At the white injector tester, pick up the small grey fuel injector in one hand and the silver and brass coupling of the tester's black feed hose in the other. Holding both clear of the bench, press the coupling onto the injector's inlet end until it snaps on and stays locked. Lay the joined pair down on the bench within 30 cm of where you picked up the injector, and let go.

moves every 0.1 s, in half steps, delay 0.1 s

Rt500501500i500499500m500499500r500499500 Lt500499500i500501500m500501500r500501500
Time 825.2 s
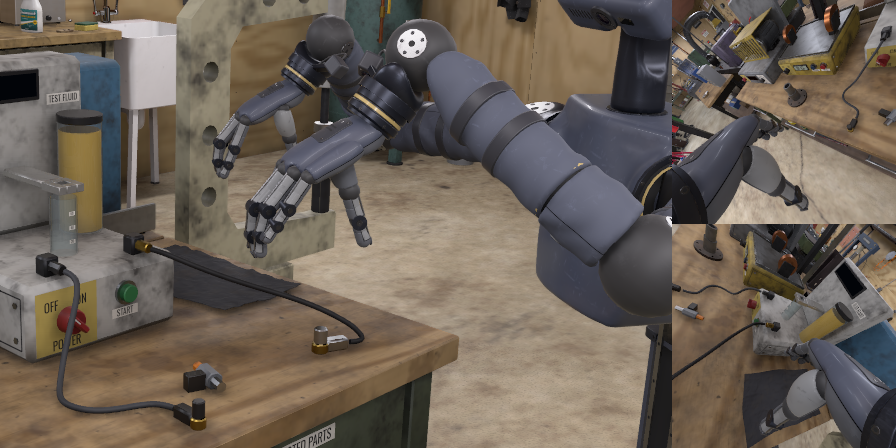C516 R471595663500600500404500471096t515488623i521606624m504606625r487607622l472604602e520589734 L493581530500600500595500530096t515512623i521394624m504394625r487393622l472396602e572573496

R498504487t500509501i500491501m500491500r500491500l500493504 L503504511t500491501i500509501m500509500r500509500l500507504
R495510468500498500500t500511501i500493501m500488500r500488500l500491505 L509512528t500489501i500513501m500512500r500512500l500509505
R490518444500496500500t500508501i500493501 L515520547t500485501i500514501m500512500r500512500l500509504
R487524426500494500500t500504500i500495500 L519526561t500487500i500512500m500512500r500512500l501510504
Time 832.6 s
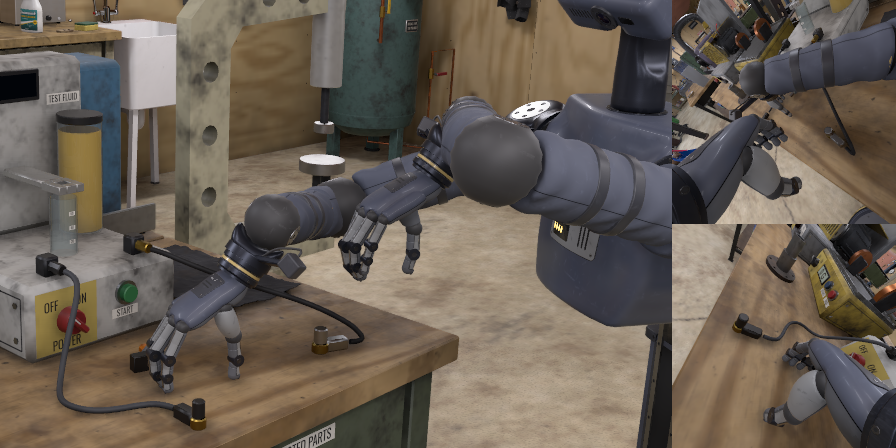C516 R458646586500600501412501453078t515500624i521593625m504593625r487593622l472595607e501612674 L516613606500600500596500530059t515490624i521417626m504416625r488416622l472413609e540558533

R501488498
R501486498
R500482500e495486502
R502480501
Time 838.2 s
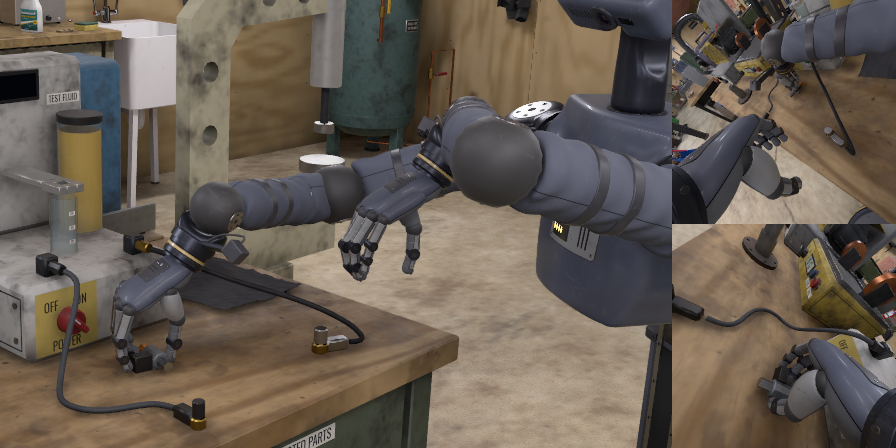C516 R438646599499600503414500449033t515517624i521576625m504554625r487557622l472559609e500608680 L516613606500600500596500530059t515490624i521417626m504416625r488416622l472413609e540559533

Rt500510499m500497499
R500496500t501510499i499492499m500495498r500499500l500499500
R500478500
R500456500
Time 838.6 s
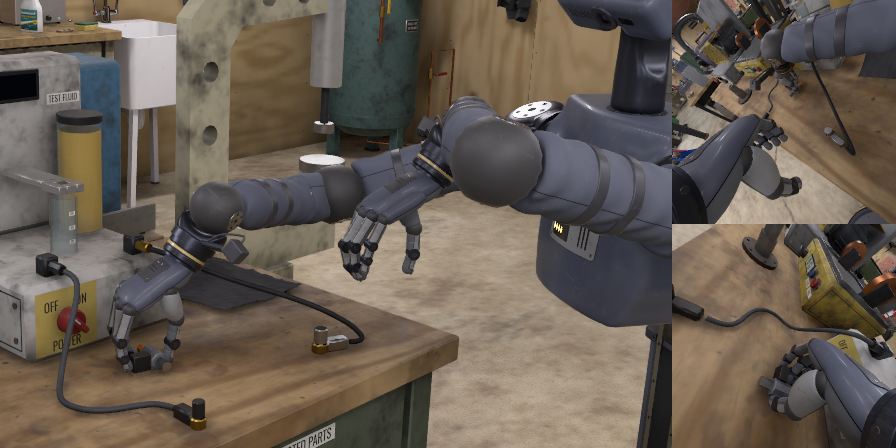C516 R438645599499600503414500449032t515518625i521575625m503553625r487558622l472561609e500607680 L516613606500600500596500530059t515490624i521417626m504416625r488416622l472413609e540559533

R502432501t500511498i500493499
R502414501t500512498
R507406508498502499500t500514498i500492499
R514406517495502497500m501496498
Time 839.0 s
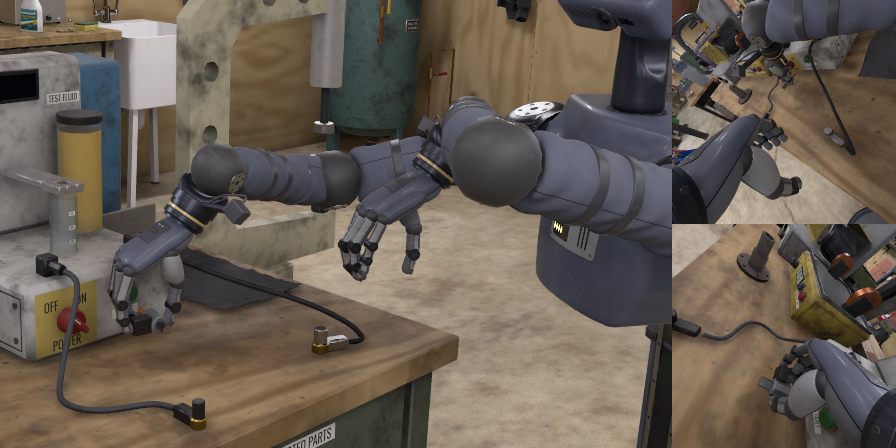C516 R439628600499600502414500450032t515518624i521575625m503553625r487558622l472560609e498600680 L516613606500600500596500530059t515490624i521417626m504416625r488416622l472413609e540559533

R526412531490504494500e496466537
R536422543484506491500
R546438558482508487500
R553450564480508487500
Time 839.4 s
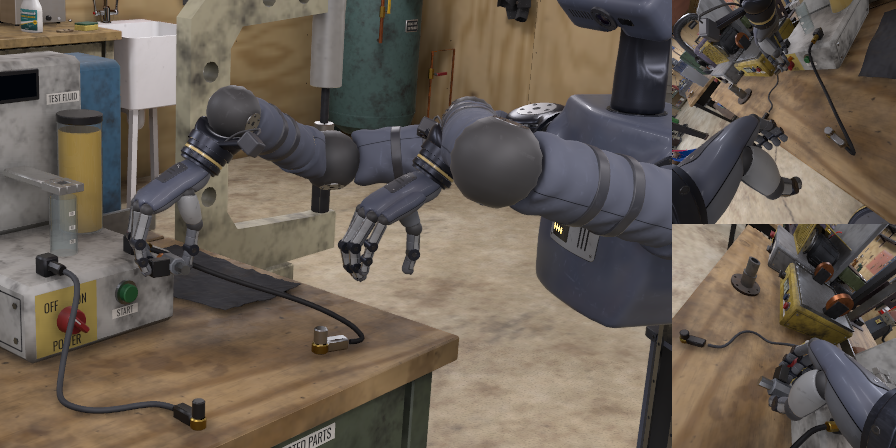C516 R445613606503600494412500453031t515518625i521576626m504553625r487558622l472560609e497596686 L516613606500600500596500530059t515490624i521417626m504416625r488416622l472413609e540559533

R559466570478508486500
R562478574477508485500
R563492576475510484500
R564504577475510484500 L499500502
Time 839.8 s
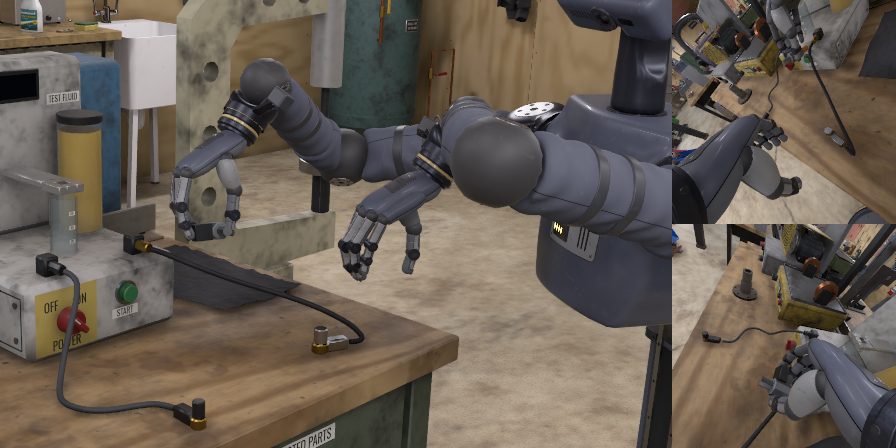C516 R460606623513596474409501459031t515518625i521576626m504553625r487558622l472560609e505600709 L516613606500600500596500530059t515490624i521417626m504416625r488416622l472413609e540559533

R563520576475508484500e568520604 L487502511
R560532573475508484500e582516608 L469504522
R558546569477508485500e590506601 L453506535
R555556565478508486500e599494597 L441512545
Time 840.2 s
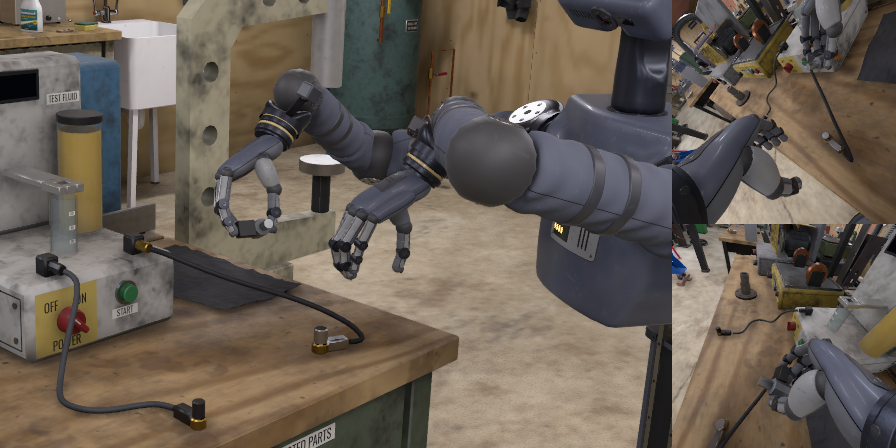C516 R473612638521588456407504465031t515518625i521576626m504553625r487558622l472560609e522603732 L510613611500600500595500530059t515490624i521417626m504416625r488416622l472413609e538559537

R552560563480508487500e604468593 L437524547
R551560561480508487500e607436587 L439538544
R551558556482506487500e596406570 L456554533
R547552551484506488500 L476562519
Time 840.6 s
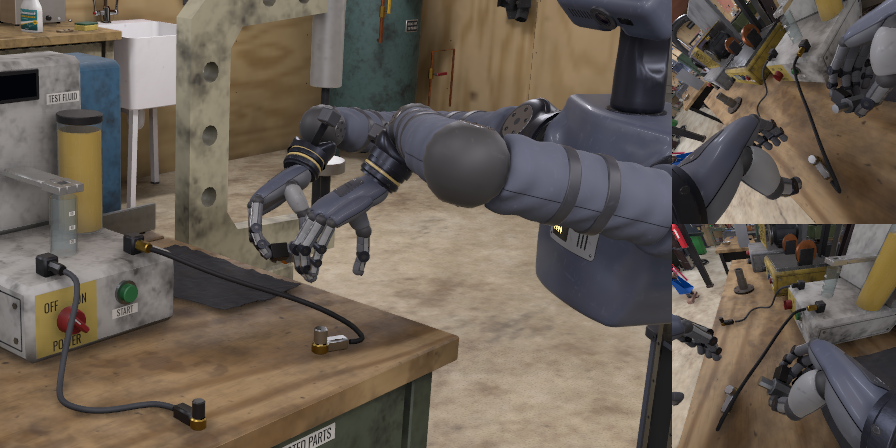C516 R484624651526578443405509469031t515518625i521576626m504553625r487558622l472560609e544591750 L498621620501600500596500530059t515490624i521417626m504416625r488416622l472413609e533565547

R535540540486506492500 L490556506
R523528529490504494500 L497540501
R512514516 L501522498
hold
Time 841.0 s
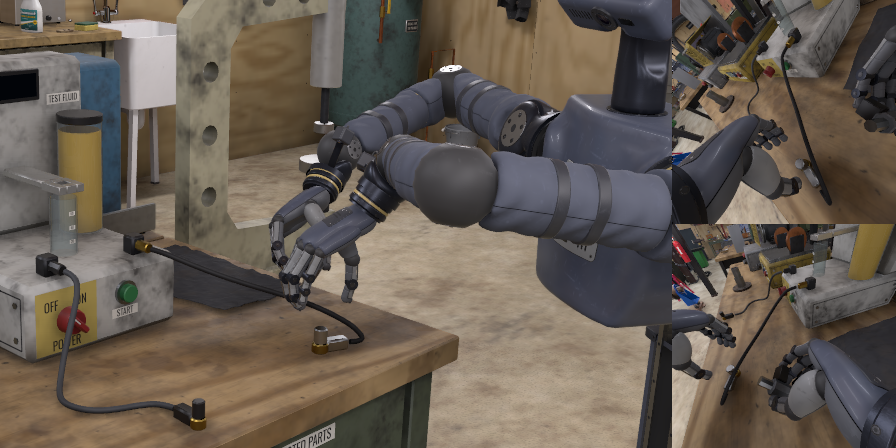C516 R490631657527572436405511471031t515518625i521576626m504553625r487558622l472560609e552576754 L496630621500600500596500530059t515490624i521417626m504416625r488416622l472413609e532570549

hold
hold
L500508500t500495500i500505500m500505500r500505500l500504500
L500518500
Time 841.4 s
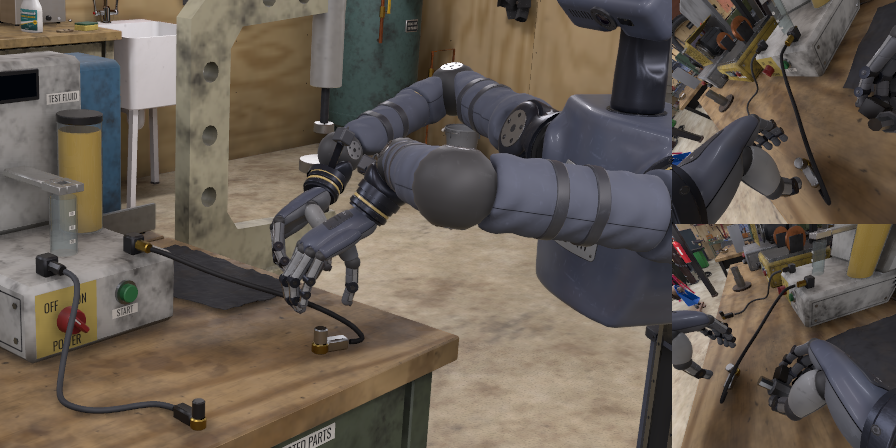C516 R490631657528572436405511471031t515518625i521576626m504553625r487558622l472560609e552576754 L496631621500600500595500530058t515490624i521417626m504417625r488417622l472414609e532570549

L500528500t500495500m500505500r500505500l500504500
L500532500t500496500i500505500m500505500r500505500l500504500
L502534501t500496500i500505500m500505500r500505500l500504500e497514505
L500532500t500496500i500506500m500505500r500505500l500504500e498510503
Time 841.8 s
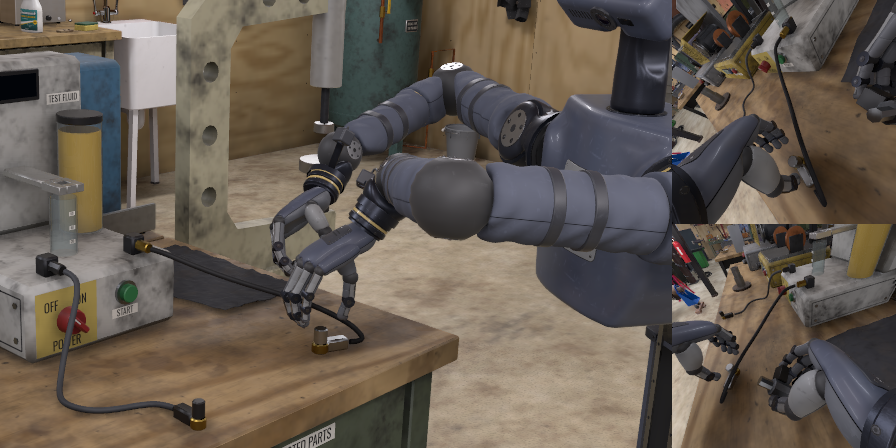C516 R490631657528572436405511471031t515518625i521576626m504553625r487558622l472560609e552576754 L496637621500600500596500530046t515484624i521423626m504423625r488423622l472419609e531573549

L500524500t500496500i500506500m500505500r500505500l500504500
L500518500t500496500i500506500m500505500r500505500l500504500
L500512500t500496500i500506500m500505500r500505500l500504500
Lt500496500i500506500m500505500r500505500l500504500
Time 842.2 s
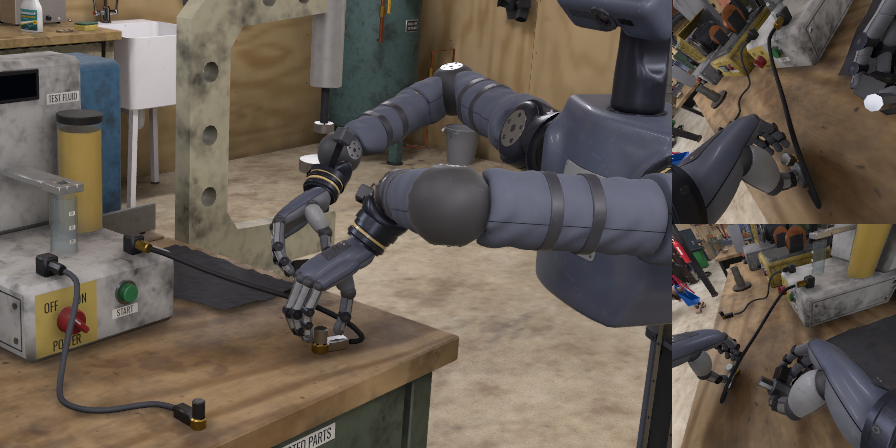C516 R490631657528572436405511471031t515518625i521576626m504553625r487558622l472560609e552576754 L496642621500600500596500530034t515479624i521431626m504430625r488430622l472425609e531576550

L501502498t500496500i500506500m500505500r500505500l500505500
Lt500496500i500506500m500505500r500505500l500505500
Rt502513498 Lt500495500i500506500m500505500r500505500l501505500
Lt500495500i500506500m500505500r500505500l501506500
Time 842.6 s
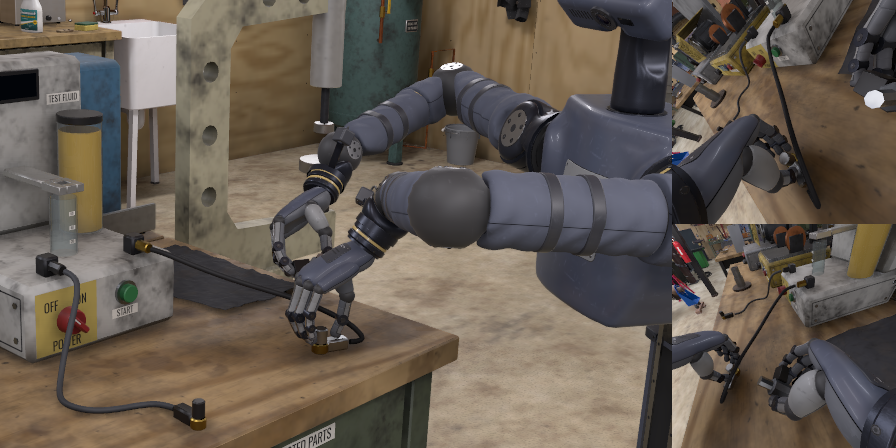C516 R490631657528572436405511471031t515518625i521576626m504553625r487558622l472560609e552576754 L496642621500600500596500530023t515475625i521438626m504436625r488436622l472431609e531576550

L500500500t500495500i500506500m500505500r500505500l500506500
Lt499495500i500501500m500505500r500505500l500505500
Lt499495500i500500499m500505500r500505500l500505500
Lt500499500m500506500r500505500l500506500
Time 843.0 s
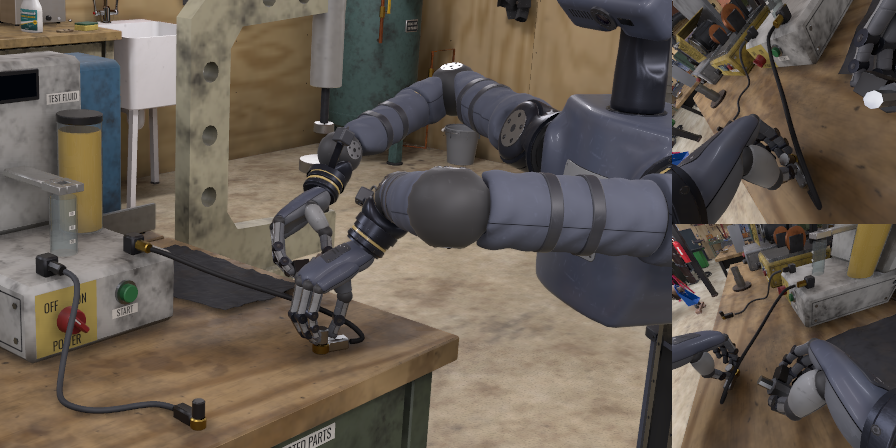C516 R490631657528572436405511471032t516518625i521576626m504553625r487558622l472560609e552576754 L496642621500600500595500530015t515471625i521441626m504441626r488442622l472437609e531576550

Lt500496499i500506499m500501499r500507500l500509500
Lt500492497i500509498m500502498
Lt500492498i500506499m500501498
Lt500491498m500502499
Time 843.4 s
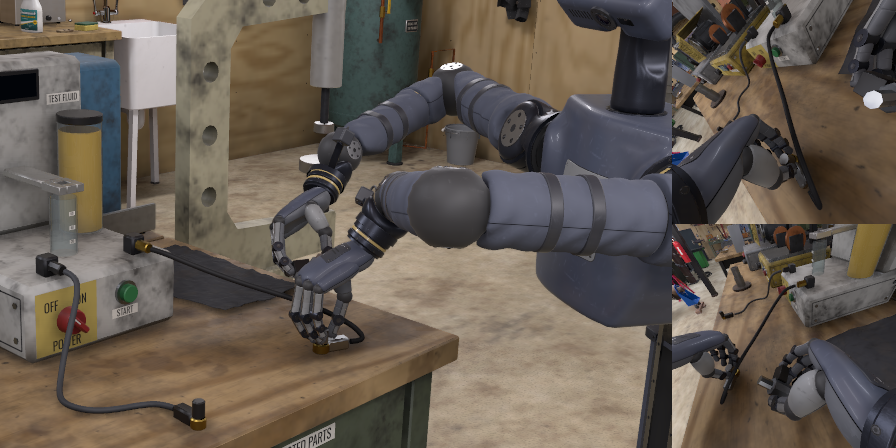C516 R490631657528572436405511471032t516518625i521576626m504553625r487558622l472560609e552576753 L496642621500600500596500530013t515470624i521443626m504441625r488448622l472446610e531576550

Rt500513498m500496499 L502496501t501489497i499506498m500503499
L502480501t501486496i499508497m500504498
L500458500t501486496i499509497
L500434500502500501500t501485496i499510497m500506498r500501500l500501500
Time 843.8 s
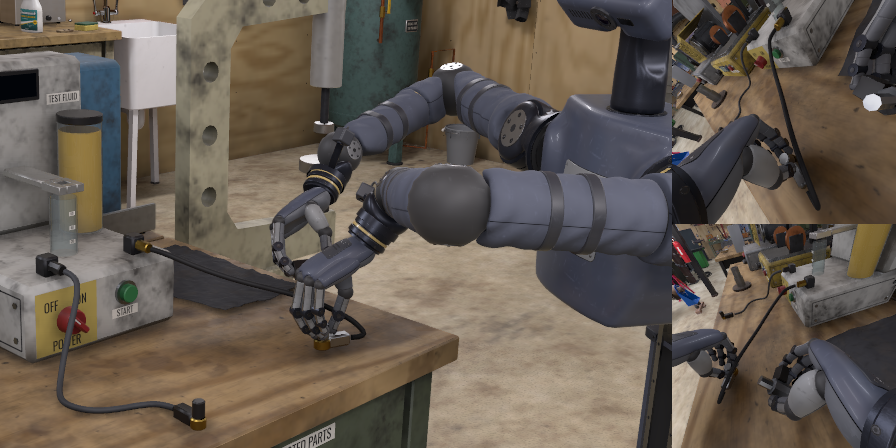C516 R490631657528572436405511471032t515518625i521576626m504553626r487558622l472560609e552576754 L496638621500600500596500530012t515469624i521443626m504442625r488449622l472446609e531574550

L502420501506498501500e508458491
L502420508515494502500t502484495e509464484
L504434514523490504500t502482495i499511496e508480482
L505456516528488504500t503480493i499512495m501506497
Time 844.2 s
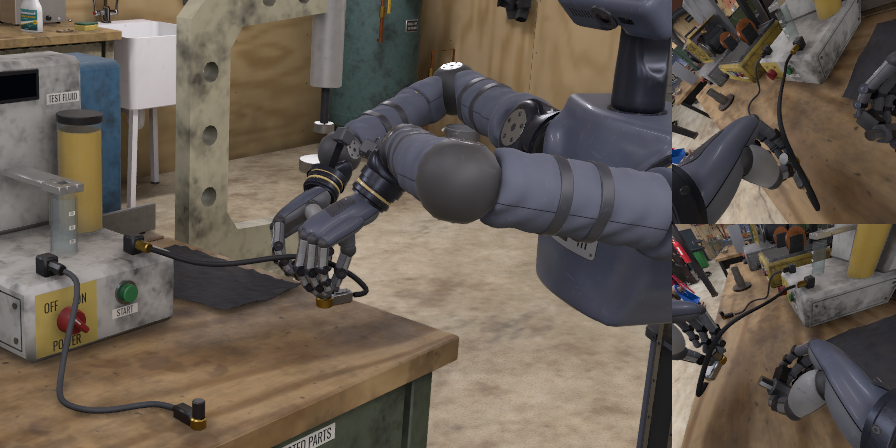C516 R490631657528572436405511471032t515518625i521576626m504553626r487558622l472560609e552576754 L497622623498599510594499533011t515469624i521443626m503442626r488450622l472447609e533567546

L504474518529488505500t503479493i499513495
L504484518532488504500m501507497
L504486518532488504500t502480493
L505486519531488506500
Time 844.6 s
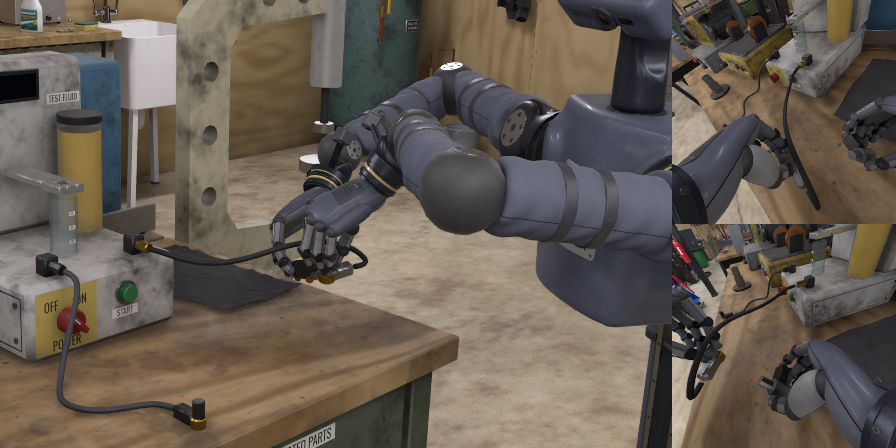C516 R490631657528572436405511471032t515518625i521576626m504553626r487558622l472560609e552576754 L497618627493595530591494540011t515468624i521443626m504442626r488450622l472447609e533570543

L505488519531486506500
L505486519532486504500
L505486519532488504500e502522488
L505486519531488506500e502518492
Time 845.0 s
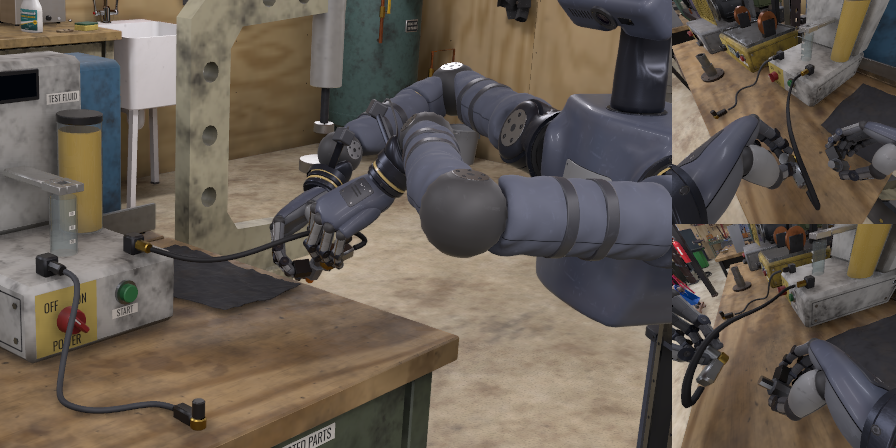C516 R490631657528572436405511471032t515518625i521576626m504553626r487558622l472560609e552576754 L498614633485584552587486547011t515468624i521443626m504442626r488450622l472447609e534576540

L506490522529488505500
L503498527528488504500
L499508534525490505500
L495518534517494503500
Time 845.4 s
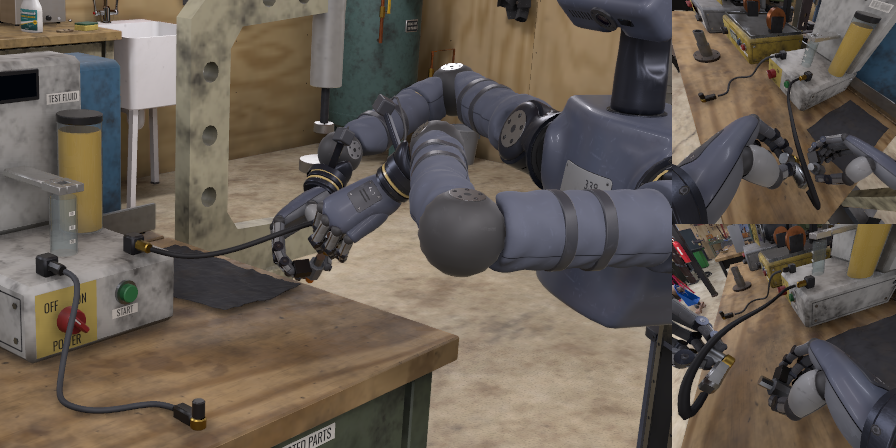C516 R490631657528572436405511471032t515518625i521576626m504553626r487558622l472560609e552576754 L498613639477571567583479551011t515468624i521443626m504442626r488450622l472447609e533582541

L493522528
L497514514
L500504504
hold
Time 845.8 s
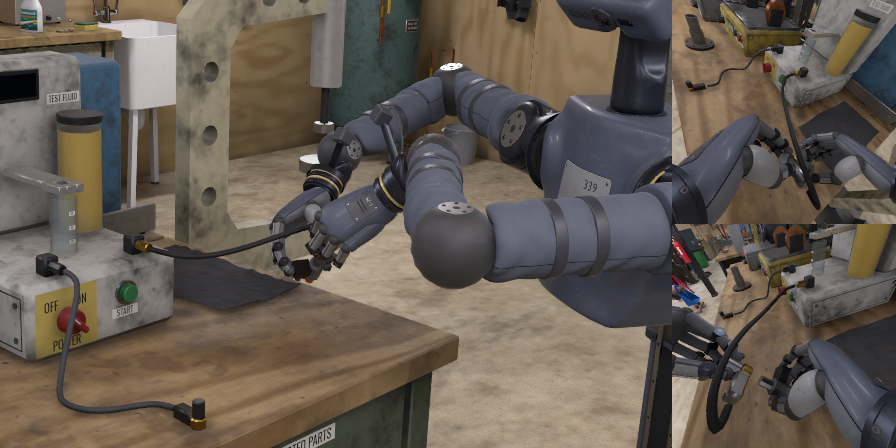C516 R490631657528572436405511471032t515518625i521576626m504553626r487558622l472560609e552576754 L497616643476569569583477551011t515468624i521443626m504442626r488450622l472447609e532585544

R501500498
hold
Rt500516497i500490498m500495497 L500500500499500502500t502478492i499516493m501508496
Rt501525494i500485497m501493496 L501500503498496503500t503475491i499518493m501509496
Rt502529492i500483496m501492495 L503502506495494504500t503475490
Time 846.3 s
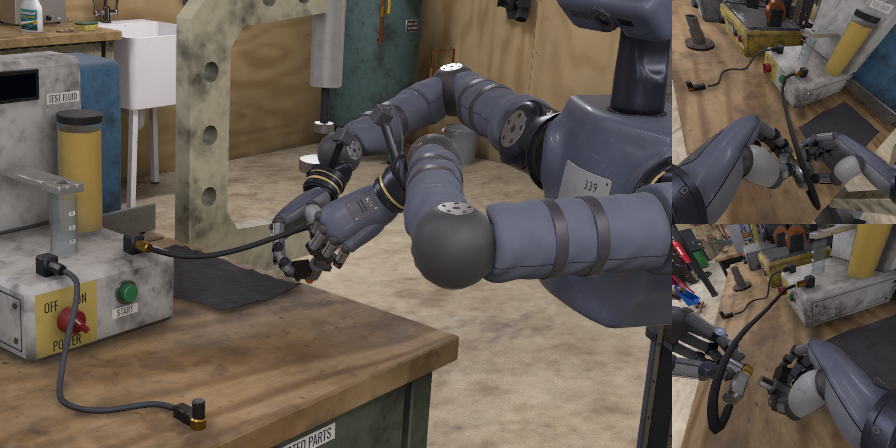C516 R490631657528572436405511471031t515518625i521575626m504553626r487558622l472560609e552576754 L497616643476569568583478552011t515468624i521443626m504442626r488450622l472447609e532585545

Rt502530492i500482496m501491496r500499500l500499500 L501504510494494506500t503474490
Rm500490495 L500504512496494507500
L500504509498496503500
L499506506
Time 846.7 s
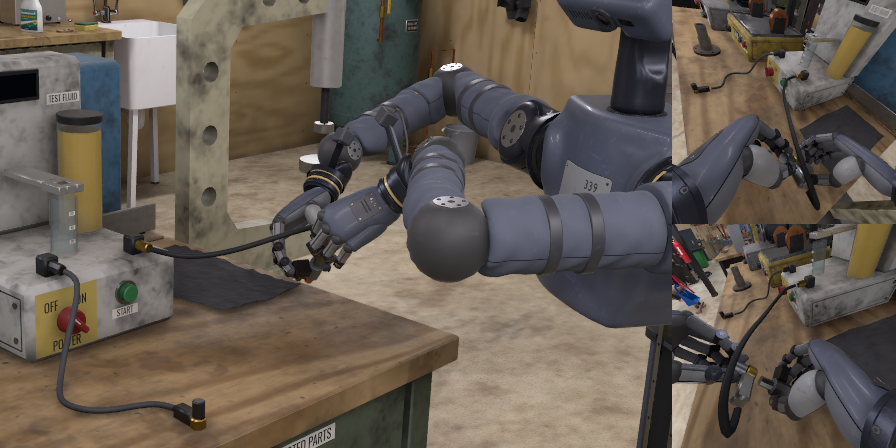C516 R490631657528572436405511471030t514519624i522575626m503553626r487557622l472559609e552576754 L497617645470570565581483556010t515468624i521443626m504441626r488450622l472447609e531585549

L500506504
L499506506
L500510509500498500500e498498512
Rt504529492 L499512511499498502500
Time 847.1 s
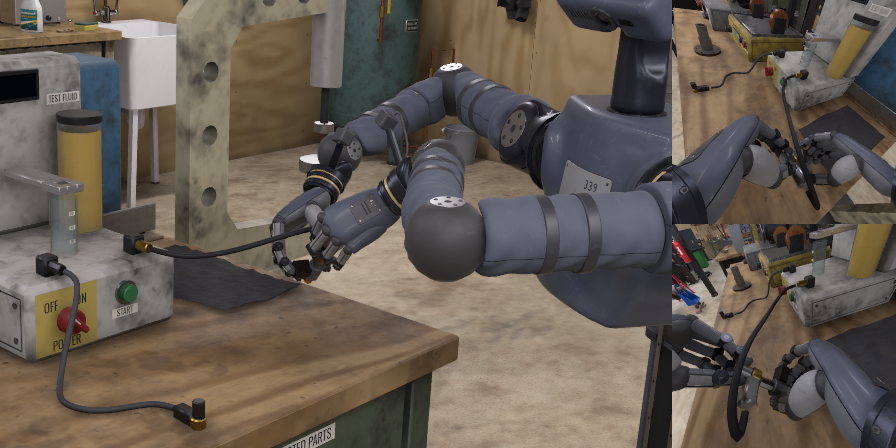C516 R490631657528572436405511471030t514519624i522575626m503553626r487557622l472559609e552576754 L497619647470570564581483556010t515468624i521443626m504442626r488450622l472447609e530585551

L499514513498498503500
L500518516498496503500e497524526
Rt507528493i499481496m502488495 L500522516498496503500e499538527
Rt509528493m502487494r500497499 L501526519498496503500e499538530
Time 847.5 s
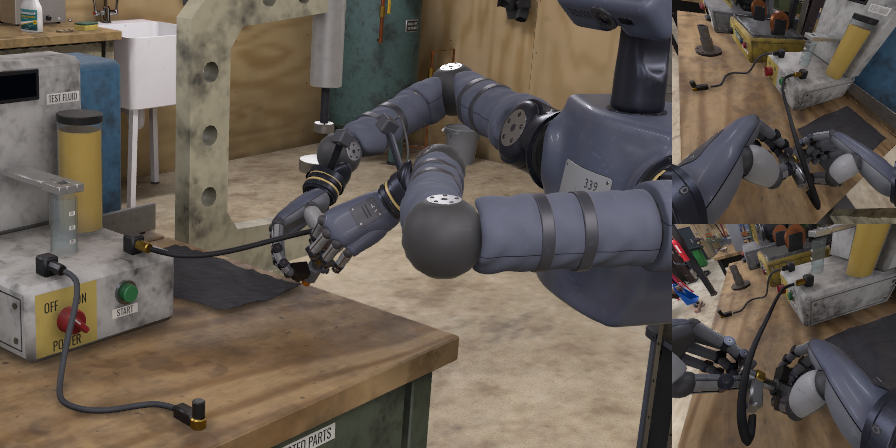C516 R490632658528573437405511471030t511520624i522576626m502555626r487557622l472559609e552576753 L496620648467570563580486558010t515468624i521444626m504442625r488450622l472447609e530587554

Rt507529492i499482496m502489495 L500528521e500536528
L500528521499498502500e501532523
L499526518499498502500e502532522
L498524515e503530520
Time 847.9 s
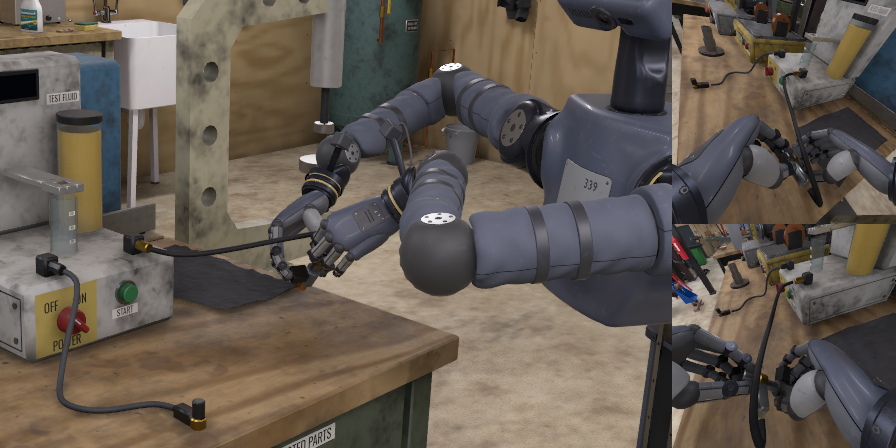C516 R489633659528573438405511471030t506522623i521576626m501557627r486560623l472559609e552576753 L497622651463569562579488561010t516468624i521444626m504443625r488450622l472447609e530594558

L498524512498500499500e503524515
hold
hold
hold
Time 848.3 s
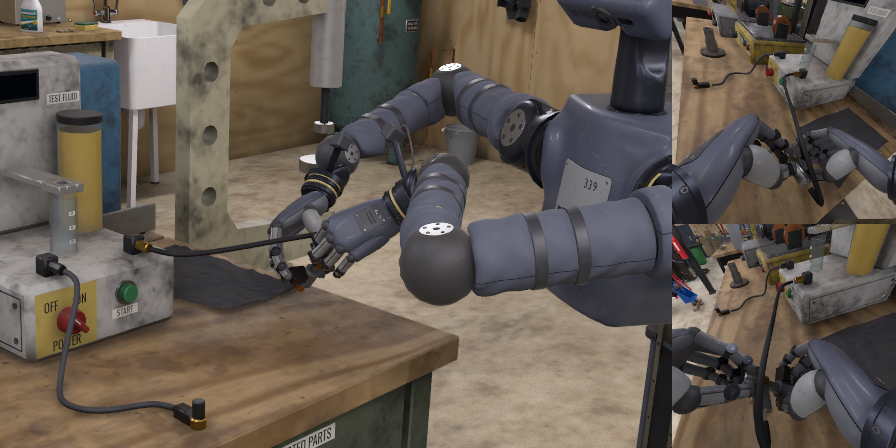C516 R489633659528573438405511471030t505522623i521576626m501558628r486561623l472559609e552576753 L497623651462569561578489561010t517469624i521445626m504443624r488450622l472447609e530596559

L498518508i499515494m500506498
Rt511525494i499483496 L500512504t501475490i499514494
L499506497
L499500493
L501492489t501476491
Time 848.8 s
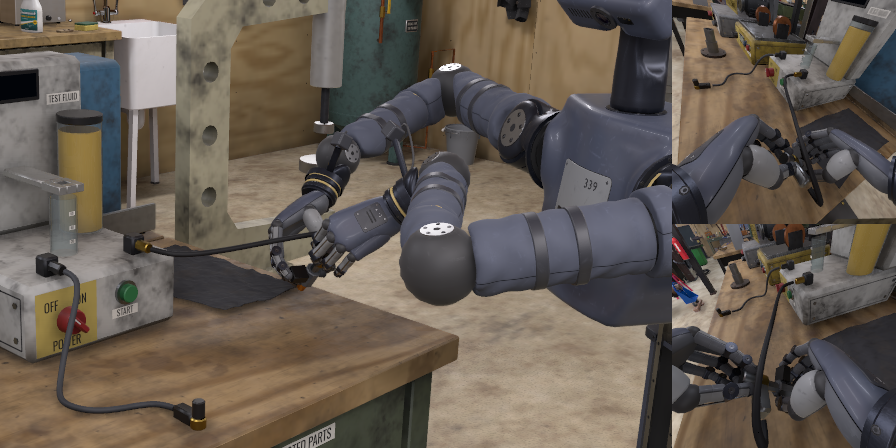C516 R489632658528573437405511471030t507522624i521577626m502557627r486559623l472559609e552576753 L497622650462570561578489561010t516468624i522444626m503443625r488450622l472447609e531595557

Rt509525494i500483497m503489495r501496498 L501488487
Rt507525494i500484497r501498499 L502484485
Rt504525494m502491496r501500500 L502482485t502478492
Rr501498499 L502484488
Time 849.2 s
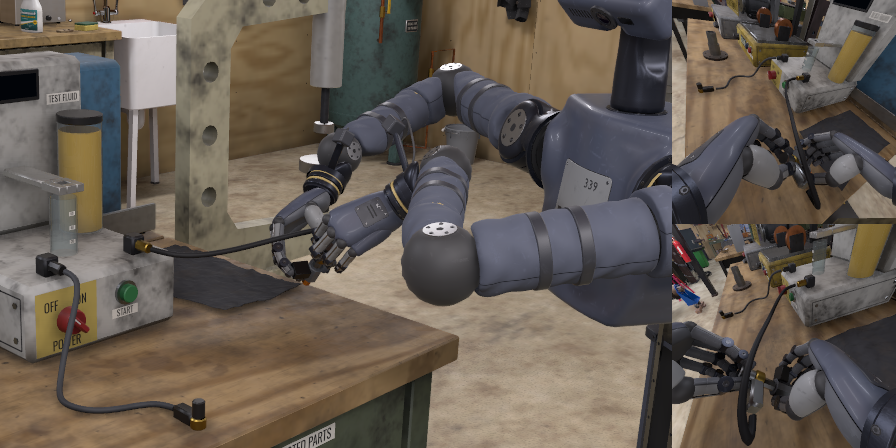C516 R490631657528572436405511471030t512520624i521576626m504555627r487556621l472559609e552576753 L497619647463570561579489561010t516468624i522444626m503442625r488450622l472447609e531594555

Rt500525493m500492496 L502486488
L502488492
Rt498526493m500493497
hold
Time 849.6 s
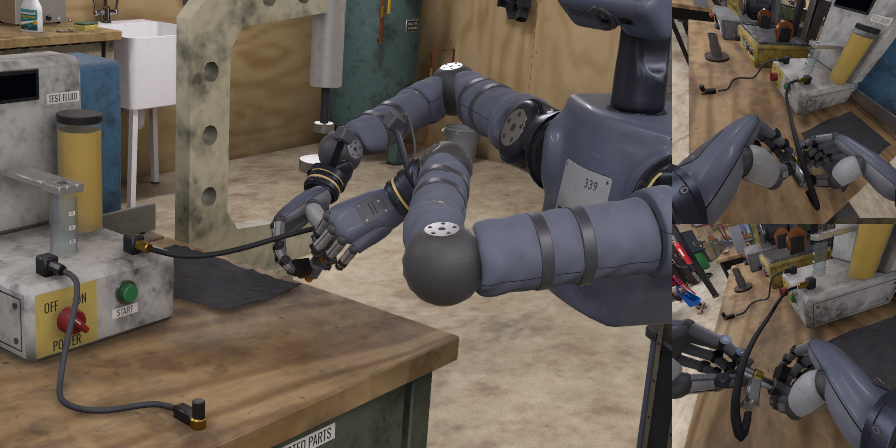C516 R490630656528572436405510471030t514520624i522576626m504554626r488554620l472559609e552576753 L497618646463570561579489561010t516468624i522443626m503441626r488450622l472447609e531594554

Rt497526493i499485497 Lm501509496
Rt496525493m501494497 Lt502484495i499511496m501507497
Rt495523494i499486498 L499498502t501494499i499504499m500502499e498492499
Rt495522494 L498506508t500501500i500499500m500499500r500499500l500499500
Ri500487498m500494498 L497506505t500502500i500498500m500497500r500497500l500497500
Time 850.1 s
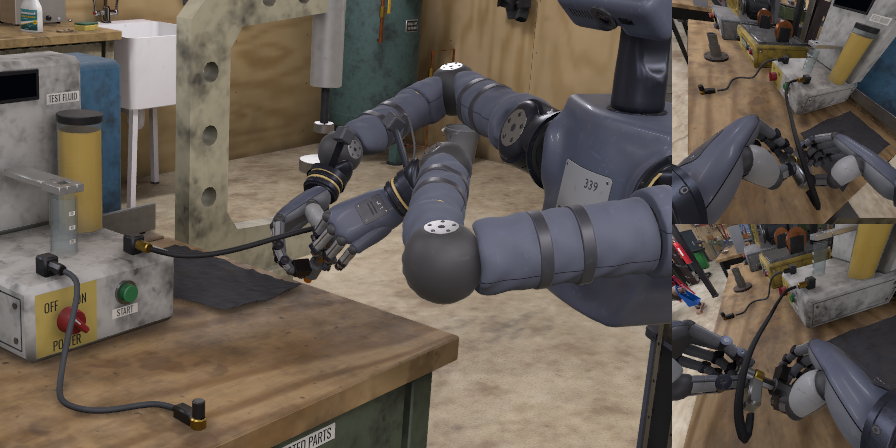C516 R490630657528572436405511471031t511520624i522576626m504555627r488555621l472559609e552576753 L497619647463570561579489561013t516469624i522442626m503441626r488449622l472447609e531593554

Rt496520495 L499502502t500502500i500497500m500496500r500496500l500496500
R503500499500500500500 Lt500503500i500496500m500495500r500495500l500495500
Lt500510499i500486499m500489499r500485500l500484500
Ri499488498 Lt500519499i499482499m500484499r500474500l500480501
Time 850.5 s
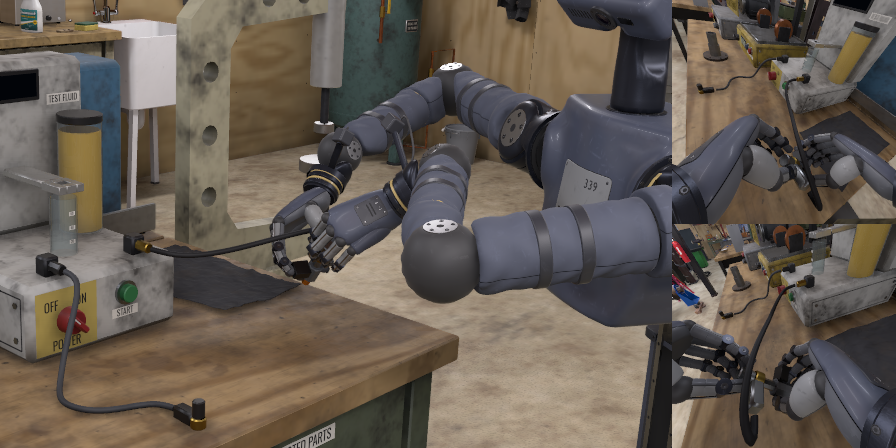C516 R490631657528572436405511471031t510520624i523576626m504556627r488556621l472559609e552576753 L497619647463570561579489561024t515475624i522437626m503435626r488443622l472440610e531594555

L502496497i499483499l500482500
L506484485t500507500m501491500l501488499
L512468470t500499500l500493499e501470469
R498500492506498506500 L519456446498500499500i500499500e506458448
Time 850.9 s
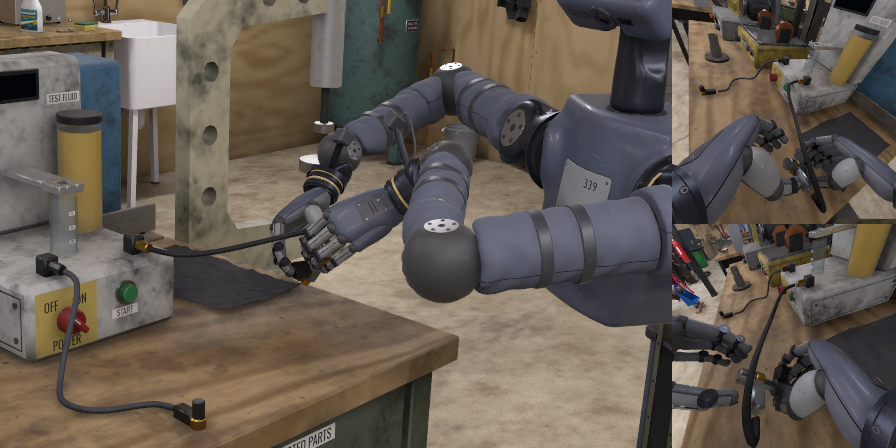C516 R490631657528572436405511471030t509521624i523576626m504556627r488556621l472559609e552576754 L498616644463570561579489561052t515488624i521420625m504421625r488420622l473420609e531591552

R495502484513496510500 L524454429495502497500e513450432
R494502474520492513500 L526470413489506496500l500499500e523458419
R490504469524492518500t500516497i499490498m500494497 L523486405487508495500e533472408
R486506467528492520500t499518496i498489498r500497499 L523500403485508494500e540486408
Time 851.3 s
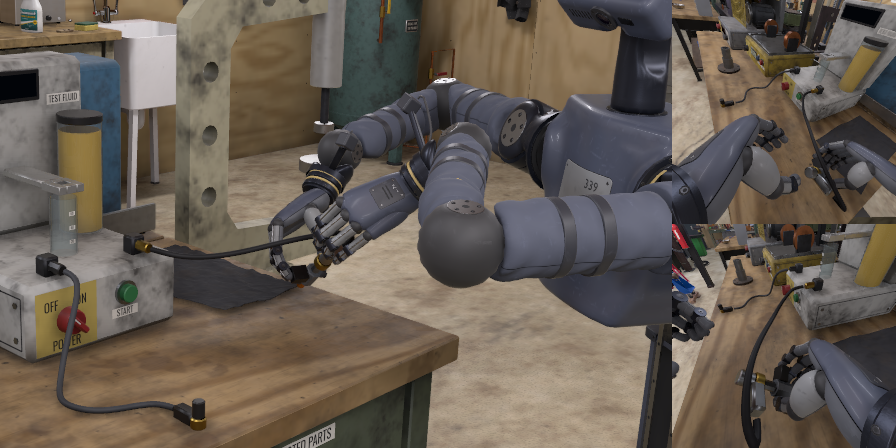C516 R488632653523582448406506468031t508520624i523576626m504556627r488556621l472559609e547587752 L503609626466575557580491559051t515486624i521420625m504421625r488420622l472418609e536583535

R485504466529492521500t500517496i498490498 L523506403483508493500e546492409
R486504464529492521500t500519496 L522508404482508495500e551494416
R487506465529492521500t500520496i499489498r501497499 L519506412484508496500
R489508466529490521500 L516504431489506496500
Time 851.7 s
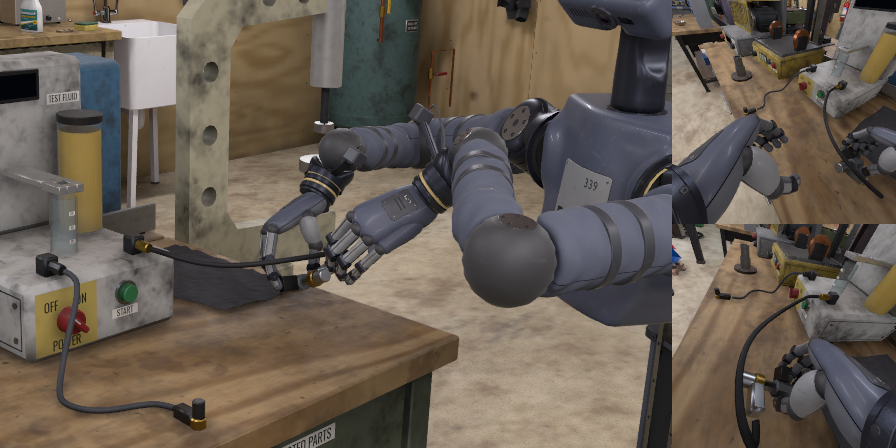C516 R485634646512594468407499463031t508520624i522575626m503555627r487556621l472559609e536603743 L508611606473582550583495555051t515486624i521420625m504420625r488420622l472418609e547581516

R489508466529490521500m501495498 L513504452491504495500
R487508465529490521500 L507502476e520494477
R489510466528492520500 Le507494492
R490522469524492518500
